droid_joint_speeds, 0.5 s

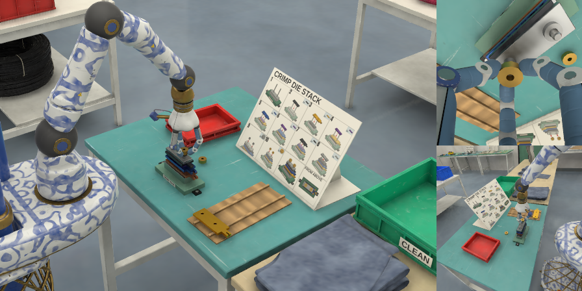R joints 9 22 6 119 -4 39 -16, 452 -28 126, 0 0 -100, 96 28 0, 21, tips 0 -18 145, 17 10 146, -16 6 145. Torso joints 548. Base. Camera -521 -1468 1279, 51 66 -55, 80 -60 1

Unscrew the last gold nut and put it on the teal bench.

[0.40, 0.04, 0.48, 0.01, -0.31, 0.03, -1.88, 0.96, -0.002, 0.002, -0.002, 0.000, 0.000, 0.000, 0.000, 0.000, 0.000, 0.000, 0.000, 0.000, 0.000]
